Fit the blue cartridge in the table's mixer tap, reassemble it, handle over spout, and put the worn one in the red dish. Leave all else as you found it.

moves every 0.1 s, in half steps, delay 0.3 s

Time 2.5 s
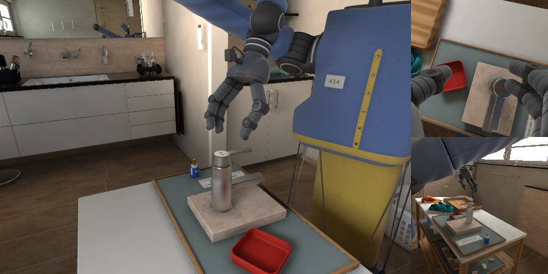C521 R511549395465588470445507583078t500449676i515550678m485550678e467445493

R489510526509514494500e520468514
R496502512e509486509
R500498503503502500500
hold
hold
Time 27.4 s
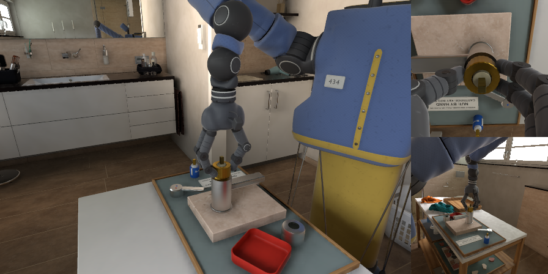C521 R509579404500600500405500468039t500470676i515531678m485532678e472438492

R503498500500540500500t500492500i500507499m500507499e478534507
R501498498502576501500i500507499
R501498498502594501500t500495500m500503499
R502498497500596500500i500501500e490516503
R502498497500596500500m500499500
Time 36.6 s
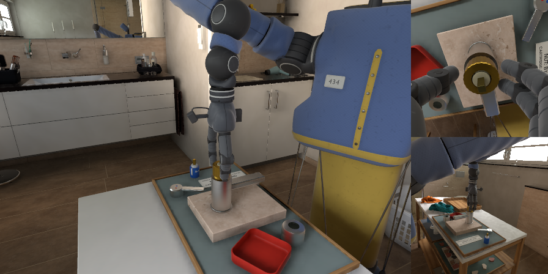C521 R508579403500600500496500600057t500459676i515539678m485539678e465450494

R502498501499596502500
R503496502502596501500
R502496501502594501500e493512503
R502498501502594501500e500496503
R503498502500594500500e502494504
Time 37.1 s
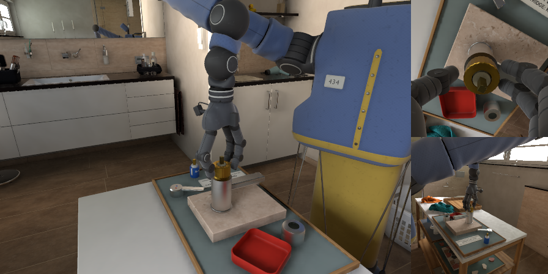C521 R508579403500600500580500560057t500459676i515539678m485539678e462454495

R503498502500596500500
R502496504500596503500
R503498502502596501500e493516503
R504498501500598500500
R504498501500598500500e494514505
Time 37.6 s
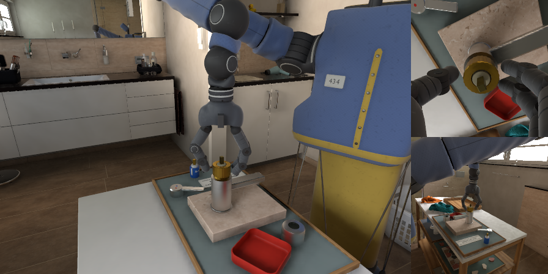C521 R507579404500600500597500477057t500459676i515539678m485539678e462455495

R503496502502596501500
R504496501502596501500
R504498501500596500500e494514505
R504498501500568500500
R503498502500532500500
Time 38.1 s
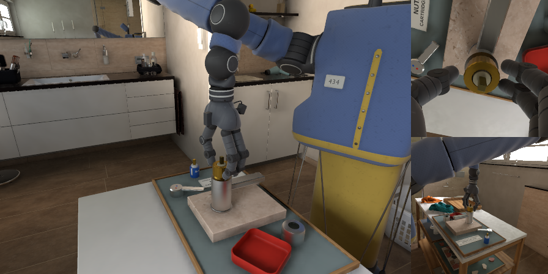C521 R508578404500600500543500410057t500459676i515539678m485539678e461458495

R503498500
hold
hold
hold
Rt500505500i500494500m500494500
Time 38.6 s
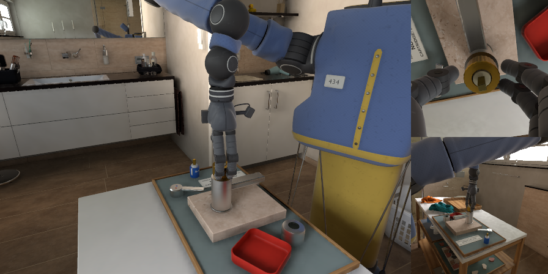C521 R508579404501600500513500401057t500459676i515539678m485539678e460459496

R504498501500498503500t500511500i500488500m500488500
Rt500511500i500488500m500488500
R503496500500498500500t500502500i500498500m500498500
Rt500510497i500492497m500491497
R502498501500494500500t500523492i500483494m500482494
R502498501500462500500t500531487i500476491m500475491
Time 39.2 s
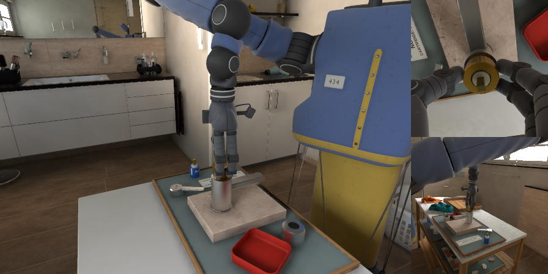C521 R508579404500600500515500401042t500467677i515531679m485532679e460458495

R502496501500424500500t500529488e502496504
R500494500500406500500t500531487i500473491m500473491
R501494498500404500500e503490502
R501494498500402500500
R503492500500402500500e506488499
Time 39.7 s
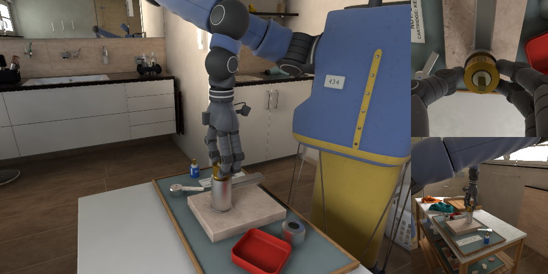C521 R508579404500600500556500417038t500470675i515531677m485531678e461457495

R503492500500402500500e506486502
R503492500500404500500e505488503
R503492500500402500500e504490501
R503492500500402500500e506488499
R503492500500402500500e504490501
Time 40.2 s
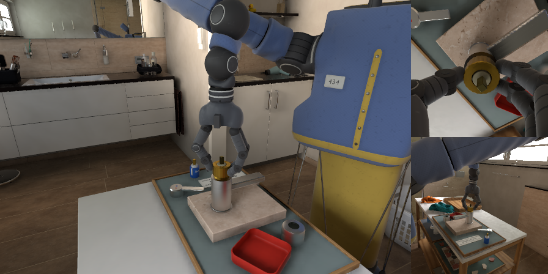C521 R507579404500600500600500492038t500470675i515530677m485530678e462454495

R503492500498404499500e507488505
R503490500498404499500e507488505
R503490500500402500500e504490501
R503490500500402500500e506488499
R503490500500404500500e506486502
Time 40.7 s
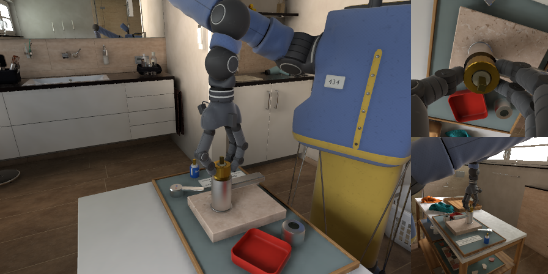C521 R508579403500600500569500572038t500470675i515530678m485530678e464450494

R504490501500404500500e506488502
R503490502500402500500e508486503
R502490501500402500500e508486503
R503488502500402500500e508486503
R503488502500404500500e508486503
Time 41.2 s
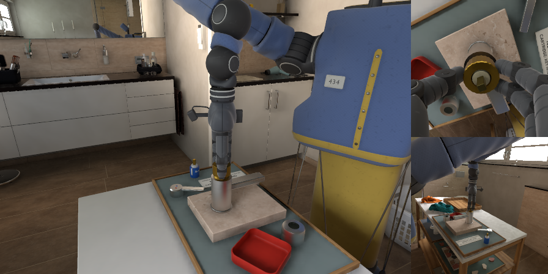C521 R508579403500600500488500599038t500470675i515530678m485530678e466447493

R502488501500402500500e509484501
R502488501500404500500e509484501
R503488502500402500500e508486503
R503488502500402500500e508486503
R502488501500404500500e508484503
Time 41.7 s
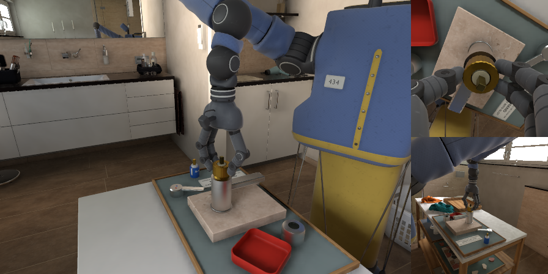C521 R509578403500600500415500553038t500469676i515530678m485530678e469443493

R502486501500402500500e509484504
R502486501500420500500e507488505
R503486500500458500500e504492505
R503488500e500496503
hold
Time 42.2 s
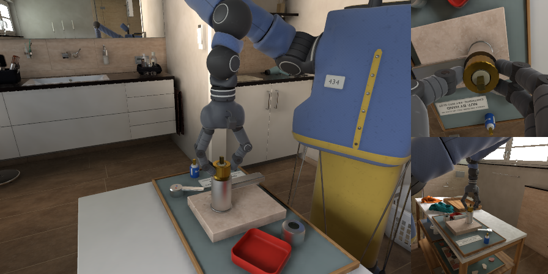C521 R509578404500600500404500472038t500469676i515530678m485530678e471440493

hold
Rt500518494i500485496m500485496
Rt500502500i500498500m500499500
Rt500499500i500501500m500501500
Rt500498500i500502500m500502500
Rt500497499i500503499m500503499
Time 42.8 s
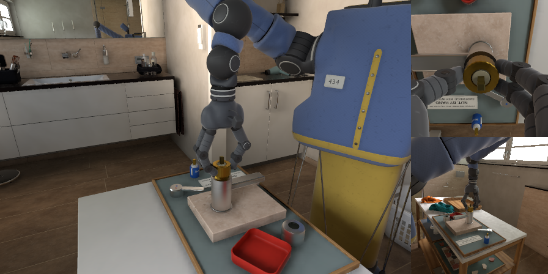C521 R509578404500600500406500467040t500469676i515531678m485531678e471439492

R503498500500506500500t500493499i500507499m500507499
R503500500500538500500t500493500m500507499
R503500500500574500500i500505500m500505500e490516503
R503500500500594500500t500498501
R501498498502598501500
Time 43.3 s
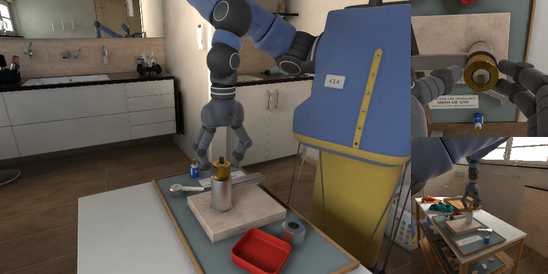C521 R509577404500600500403500477054t500461676i515537677m485538678e471440493

R501498498502598501500e489518502
R501498498502596501500
R501498498499596502500e489516505
R501498498499596502500
R503498500502598501500
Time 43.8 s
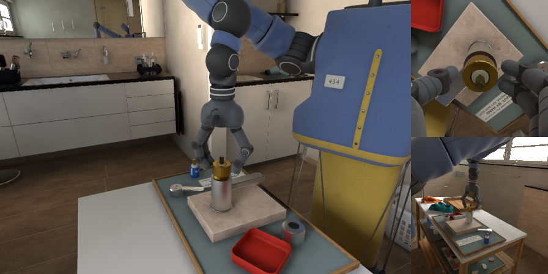C521 R508577403500600500420500560058t500459677i515539678m485539678e468444493

R502498501502598501500e490518503
R501498498500598500500
R502498501500596500500e493514507
R502498501502596501500
R502498501500596503500
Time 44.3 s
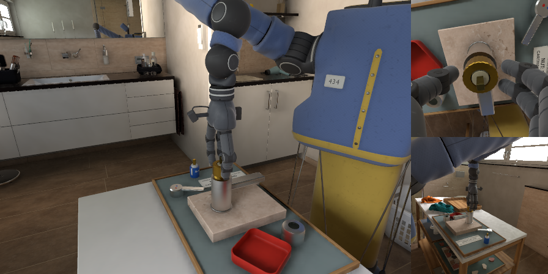C521 R508578403500600500497500600058t500459677i515539678m485539678e466448494

R502498501500596503500e489518505
R502498501500598500500
R502498501500598500500e491514506
R502500501502596501500
R502498501502596501500
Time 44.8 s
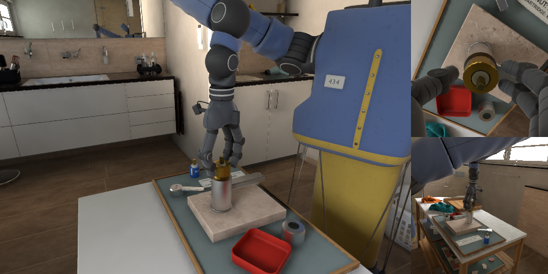C521 R508578403500600500575500566058t500459677i515539678m485539678e464451495

R502498501502596501500e491516506
R503498502499596502500
R504498501499598502500e494512505
R503498502500598500500
R503498502502598501500
